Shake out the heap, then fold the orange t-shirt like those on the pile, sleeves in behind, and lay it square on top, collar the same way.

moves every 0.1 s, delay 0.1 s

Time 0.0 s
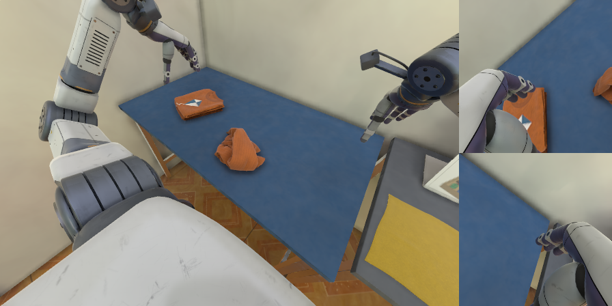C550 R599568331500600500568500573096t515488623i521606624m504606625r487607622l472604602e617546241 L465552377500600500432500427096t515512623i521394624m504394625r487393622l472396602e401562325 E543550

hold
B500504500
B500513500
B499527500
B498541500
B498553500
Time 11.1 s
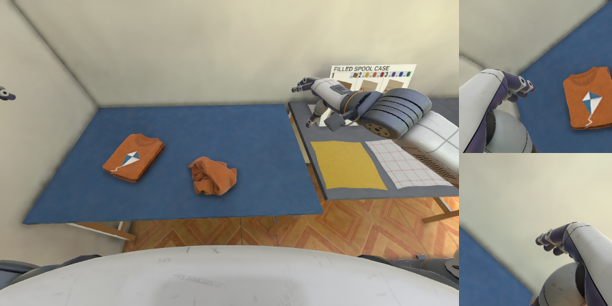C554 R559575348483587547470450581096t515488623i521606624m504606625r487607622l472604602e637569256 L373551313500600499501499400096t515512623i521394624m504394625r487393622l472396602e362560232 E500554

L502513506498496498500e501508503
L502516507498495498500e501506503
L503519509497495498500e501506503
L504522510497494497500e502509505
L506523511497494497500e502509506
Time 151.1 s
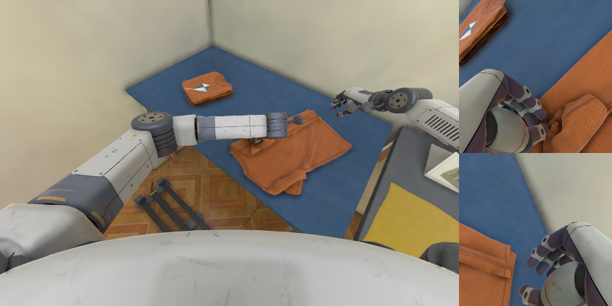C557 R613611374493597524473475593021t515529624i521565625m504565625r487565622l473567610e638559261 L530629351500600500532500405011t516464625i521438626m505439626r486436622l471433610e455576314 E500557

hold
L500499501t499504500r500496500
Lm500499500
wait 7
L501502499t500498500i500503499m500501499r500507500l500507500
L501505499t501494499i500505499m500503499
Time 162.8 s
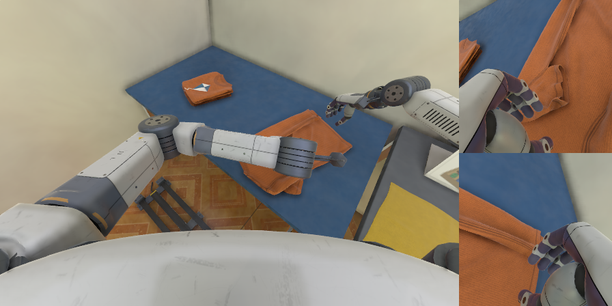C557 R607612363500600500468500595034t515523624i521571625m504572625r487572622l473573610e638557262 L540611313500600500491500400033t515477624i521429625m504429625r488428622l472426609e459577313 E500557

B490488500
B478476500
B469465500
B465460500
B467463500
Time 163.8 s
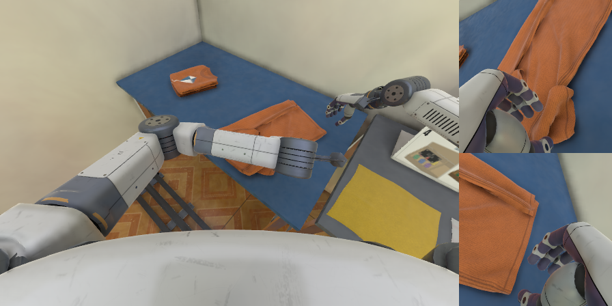C557 R607612364500600500468500595034t515523624i521571625m504572625r487572622l473573610e638557263 L540611314500600500491500400033t515477624i521429625m504429625r488428622l472426609e459578313 E500557

hold
hold
hold
hold
hold
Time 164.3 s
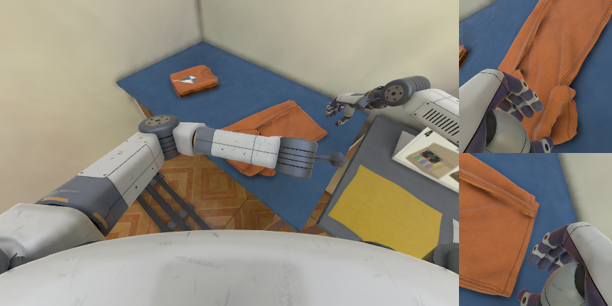C557 R607612363500600500468500595034t515523624i521571625m504572625r487572622l473573610e638557263 L540611313500600500491500400033t515477624i521429625m504429625r488428622l472426609e459578313 E500557

hold
hold
R500503499t500501500r500497500l500498500 L501503499t500499500m500501500r500502500l501503500e500497501
R499506498t501506499i500498500m500499500 L502506499t500494499i500502499m500502499e501495502
R499510497t500502500m500497500r500498500 L502510499t500498500i500502500m500502500
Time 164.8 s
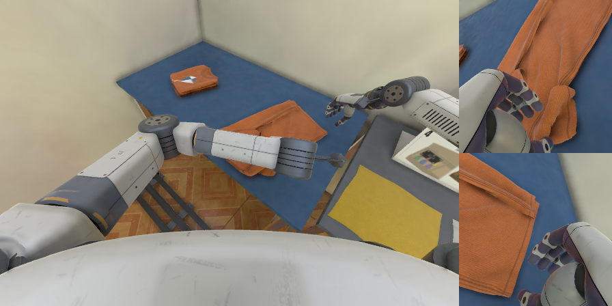C557 R607613363500600500468500595033t515523624i521571625m504572625r487571622l473572610e638557262 L540612313500600500491500400033t515477624i521429625m504429625r488429622l472427609e459577313 E500557

R500512496t500506499i500497500m500498500 L503512499t500495499i500502500
R500515495t500498500i500501500m500501500 L504516498t501491498i500504499m500503499
R499518495t500505499i500497499m500499499 L504520498t500499500i500499500m500501500
R499521495t500497501i499500500m500499500 L503523499t500504501i500499501m500499500
R499523496 L503524499m500499501
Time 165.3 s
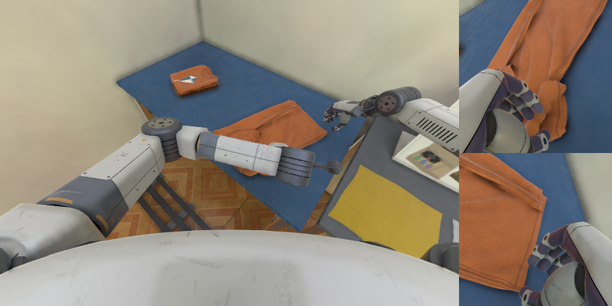C557 R607620361500600500468500595026t515528623i521568625m504570625r487569622l473571610e638558261 L542619312500600500491500400023t515470623i521432625m504432625r488430622l473429609e460579312 E500557

R499523498i500501501 L502523500m500499500
R499522499 L501523499
R500518500 L500519500
R500515500 L499516500
R500510501 L500511501e498511494
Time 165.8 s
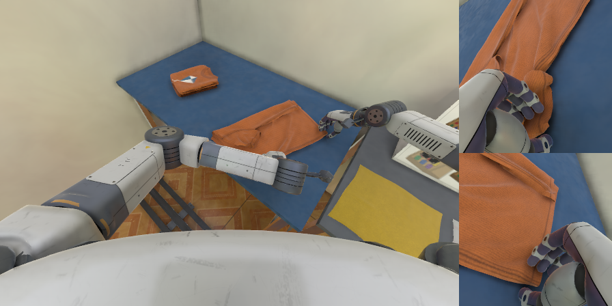C557 R606630360500600500468500595029t515525624i521569626m504569625r487569622l473571610e638561262 L543630312500600500491500400029t515475624i521431626m504431625r488430622l473429609e460584309 E500557

R500508500 L500509500e498513493
L500505499e499509495
R500502500 Le500503498
Lm500500501
hold
hold
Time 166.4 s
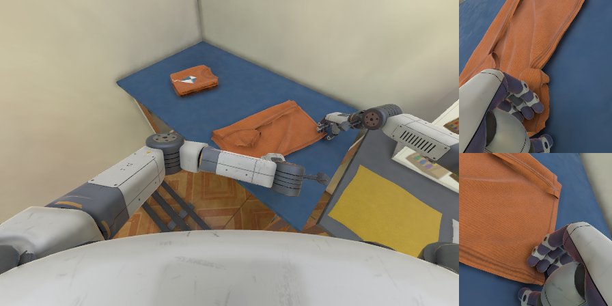C557 R606633361500600500468500595029t515525624i521568626m504569625r487569622l473571610e637562262 L543632312500600500491500400029t515475624i521431626m504431625r488430622l473429609e459588307 E500557

Rt500505500i500494500m500496501r500495500l500495500 Lt500495500i500506499m500504500r500505500l500505500
R500501501m500496500 L500502501
Rt500505500i500494500m500495500r500495500l500495500 Li500506500m500504500r500505500l500505500
R500501501t500505500i500494500m500495500r500495500l500494500 Lt500496500i500504500m500504500r500505500l500505500
R500501501t500504500i500494500m500495500r500495500l500494500 Lt500497500i500504500m500503501r500505500l500505500
R500501502t500505500i500493500m500495500r500495500l500494500 L500501500t500497500i500505500m500503501r500505500l500505500
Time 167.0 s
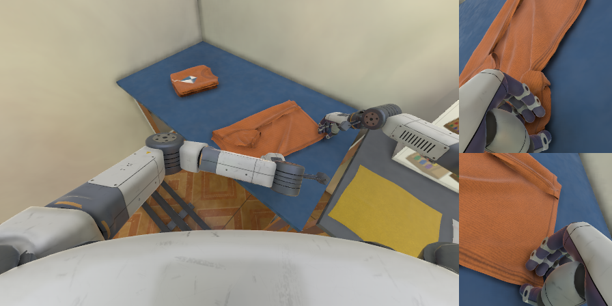C557 R606632361500600500468500595015t515531625i521561626m504562625r487562622l472564610e637562262 L543633313500600500491500400017t515469624i521438625m504437624r488437622l473436609e459588307 E500557

Rt500505500i500493499m500495500r500495500l500494500 Lt500496500i500504500m500503501r500505500l500505500
Rt500505500i500493499m500495500r500495500l500494500 L500501501t500496500i500504500m500504501r500505500l500505500
R500501501t500505500i500493499m500495500r500495500l500494500 Lt500496500i500505500m500504501r500505500l500505500
R499501502t500505500m500495500r500495500l500494500 Lt500496500i500505500m500504500r500505500l500506500
Rt500506499i500495499m500495500r500495500l500494500 Lt500496500i500505500m500504500r500505500l500506500
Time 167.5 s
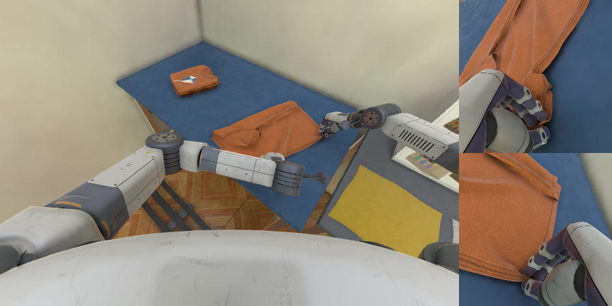C557 R606632361500600500468500595001t515537625i521553626m504555625r487555622l472555610e637563263 L543632313500600500491500400005t515464624i521445626m504443625r488445622l472444609e459588307 E500557

Rt500507499i500494498m500495500r500495500 Lt500496500i500505500m500504501r500506500l500506500
Rt500506499m500495500r500494500l501497499 L501501501t500495500i500505499m500504501r500506500l500505500
Rt500504499i499498500m500497500 Lt500494500i500506499m500504501
Rt501516494i498492497m500497498 Lt500492499m500505500
Rt503529488i498485494m501494496 L500502499t500495499i499502500m500501500
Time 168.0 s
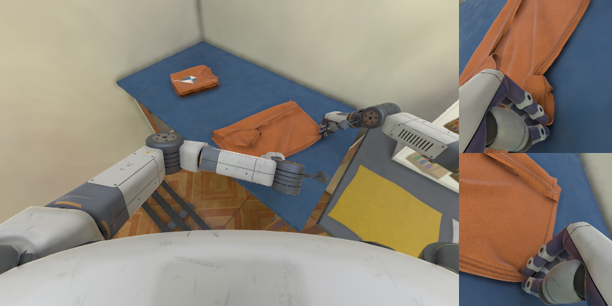C557 R606632362500600500468500595000t515538626i522552626m504550626r487547622l473549609e637563263 L543632313500600500491500400000t515462626i522449626m504449626r488453622l472451610e459588307 E500557

Rt504537482i498480491m501492495 Lt502483494i498509497m500503498
Lt503471487i498516493m501507496
Ri495482492 Lt505463481i498520491m501509495
Ri497481491
hold
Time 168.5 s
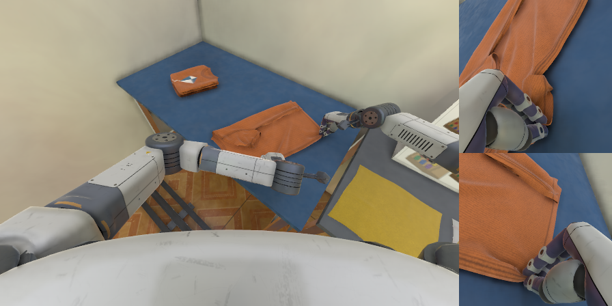C557 R606632362500600500468500595000t514541625i521551626m504551625r487547622l473549609e637563263 L543632313500600500491500400000t514460625i520449626m504449625r488453622l472452610e459588307 E500557

Rm501490495
Lt506466483
hold
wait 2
L503500495
R501499500 L505499490
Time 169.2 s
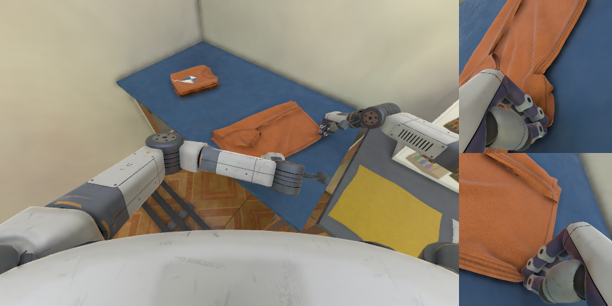C557 R606632362500600500468500595000t515542625i522551626m506551626r487547622l473549609e637563263 L543632313500600500491500400000t514459625i521451625m504449625r488453622l472452610e459588307 E500557

R501498500 L507497486
R501497500 L506494487
R501496500 L505492490
R501495500 L503489494
R500494501 L500485500
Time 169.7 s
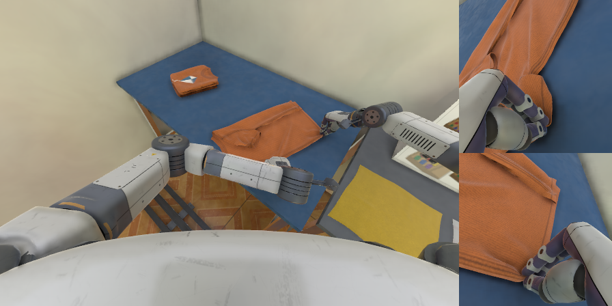C557 R606631362500600500468500595000t515542625i522551626m506551626r487547622l473549609e637562263 L545630307500600500491500400000t513458625i521451625m504448625r488453622l472452610e463589306 E500557

R499494502 L498480504
R499493504 L496476509
R499493505 L494473511e496483510
R498492506 L492472514e494476514
R498492506 L492474515e492470516
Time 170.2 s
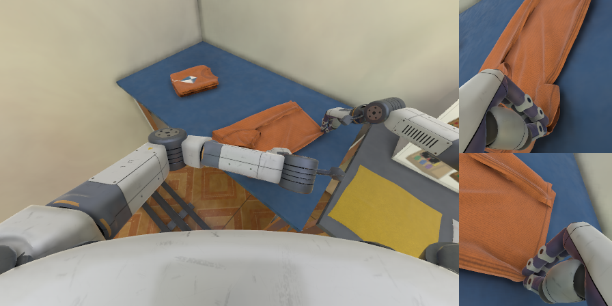C557 R606628363500600500468500595000t515542625i522551626m506551626r487547622l473549609e637562264 L544619310500600500491500400000t513458625i521451625m504448625r488453622l472452610e462585308 E500557

R497492507499500500500 L491477518499499501500e490468516
R497493508 L490479519498499501500e488468514
R497494509498500499500 L488482522498498500500e484469513
R497494509498500499500 L489484522498499500500e484471511
R496494508498500499500 L489487522498499500500e484478508
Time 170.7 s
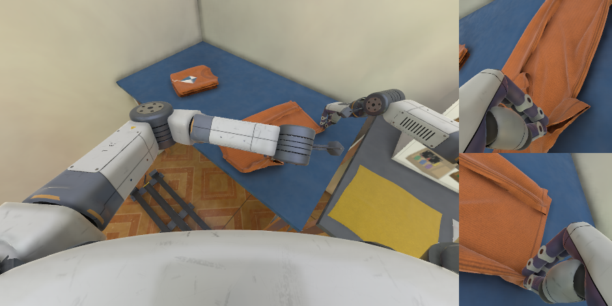C557 R605624367501600498468502595000t515542625i522551626m506551626r487547622l473549609e635562267 L539608320500600498492498400000t514458625i521451625m504448625r488453622l472452610e457570316 E500557

R497495508 L490488520498499500500
R497495508499500500500 L490490519
R497496507498500500500 L490491517499499500500
L493495512
R499499502
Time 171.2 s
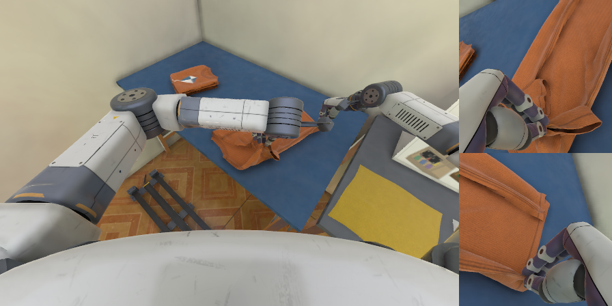C557 R603622370501600495468505595000t515542625i522551626m506551626r487547622l473549609e633562271 L534603329500600495494495400000t514458625i521451625m504448625r488453622l472452610e450563318 E500557

hold
hold
hold
hold
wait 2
R500500500
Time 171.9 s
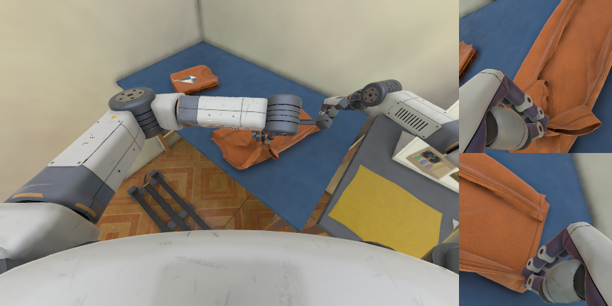C557 R603622371501600495468505595000t515542625i522551626m506551626r487547622l473549609e633562272 L533603329500600495494495400000t514458625i521451625m504448625r488453622l472452610e449563318 E500557

R500500501 L499500502
R498500504500500499500 L497500507499499500500
R497499506499500499500 L494500513498499500500
R496499508498500499500 L491501516498499500500
R496499509498500499500 L490502517498499500500
R495500510498500499500 L490502519498499500500
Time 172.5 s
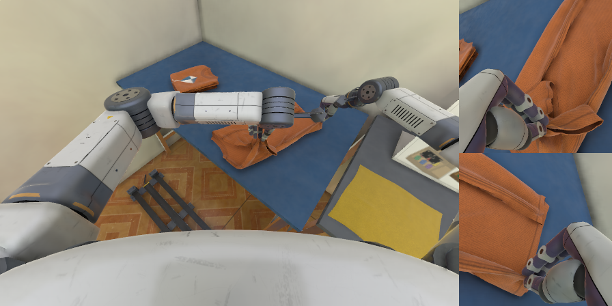C557 R602621373502600493468507595000t515542625i522551626m506551626r487547622l473549609e632563274 L531603334500600493495493400000t514458625i521451625m504448625r488453622l472452610e447563318 E500557

R496500511498500499500 L489503521498498500500
R495500511497500499500 L488504522497498500500
R495500512497500499500 L487505524497498500500
R495500513497500499500 L487506525497498500500
R494500513497500499500 L487508524497498500500e492498500
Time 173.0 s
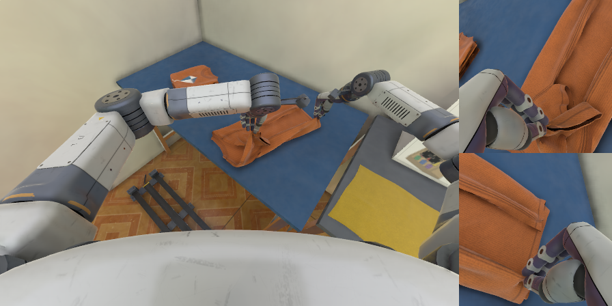C557 R600621378504599489468512594000t515542625i522551626m506551626r487547622l473549609e627564281 L525605345500599488498488401000t514458625i521451625m504448625r488453622l472452610e442563318 E500557

R494501512497500499500 L487511524497498500500
R494503512498500499500 L488513524498499500500
R495505511498500499500e489498514 L489518522498499500500
R495507511498500499500 L489521521498499500500
R496507510498500499500 L490523518498499500500
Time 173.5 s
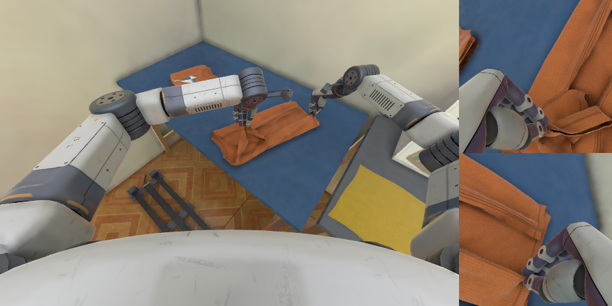C557 R597623384505599484469517594000t515542625i522551626m506551626r487547622l473549609e621564289 L519611356500599483500483401000t513458625i521451625m504448625r488453622l472452610e438564318 E500557

R495508509498500499500 L491523516498499500500
R497508507 L492522514
R498508506499500499500 L493521513499499500500
R498507506499500500500 L494520511499499500500
R497506505498500500500 L496516509499499500500
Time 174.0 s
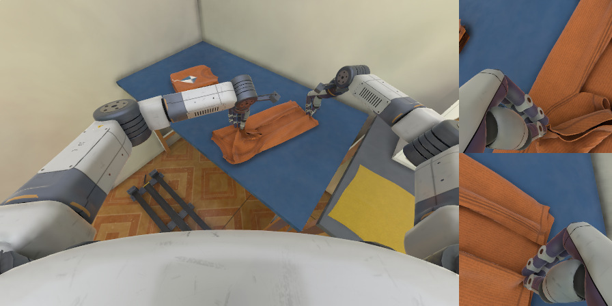C557 R595627388506598482469520593000t515542625i523551626m506551626r487547622l473549609e616565294 L515622363500598480502480402000t513458624i521451625m504448625r488453622l472452610e438569316 E500557

L498510505
hold
hold
L500499500
hold
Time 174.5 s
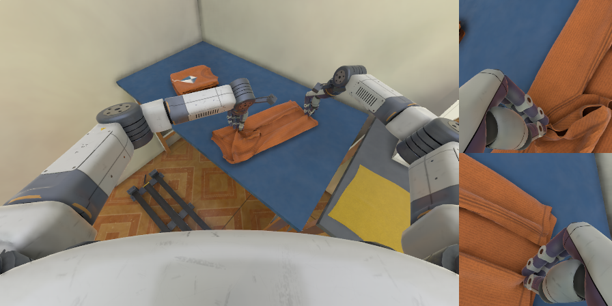C557 R595628389506598480469521593000t515542625i523551626m506551626r487547622l473549609e613566296 L514626365501598480502480402000t513458624i521451625m504448625r488453622l472452610e438571316 E500557

hold
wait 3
R500501501 L499501502
R500502502 L497502504
R499503503 L496503506
R499503504 L495504506
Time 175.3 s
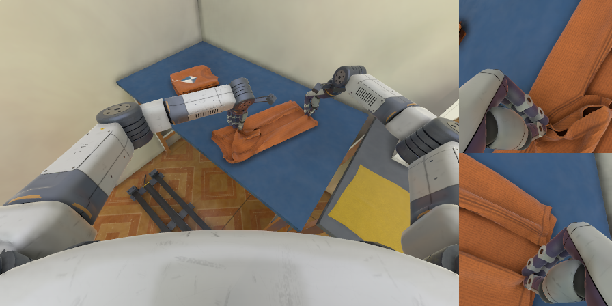C557 R595628389506598480469521593000t515542625i523551626m506551626r487547622l473549609e613566297 L514626366501598480502480402000t513458624i521451625m504448625r488453622l472452610e438571316 E500557

R499503503 L496504506
R499502502 L496503505
L498502503
R500501501
hold
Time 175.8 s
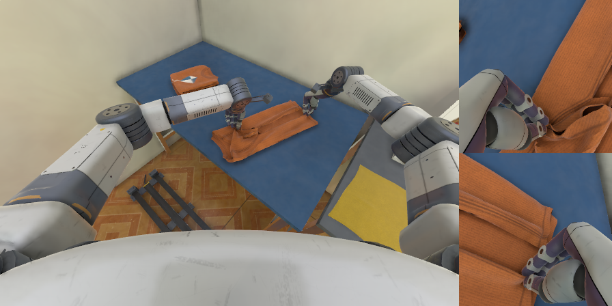C557 R594629390506598480469521593000t515542625i523551626m506551626r487547622l473549609e612566298 L512628368501598480502480402000t513458624i521451625m504448625r488453622l472452610e438571315 E500557

hold
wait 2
Rt504528486i497484493m499492496r500502500l499502501 Lt505472486i498514493m500508496r500498500l500498500
R500499500t502511494i498500499m499501498r499510501l497508501 L500499500t503489494i499500499m500499498r500493500l499490501
Rt501493499i499509500m499511500r499514501l499516501 Lt502507499i499489500m500490500r499481502l500485500
Rt501487500i500512499m500511499r500515500 Lt501513500i499490499m500489500r500487500l500483500
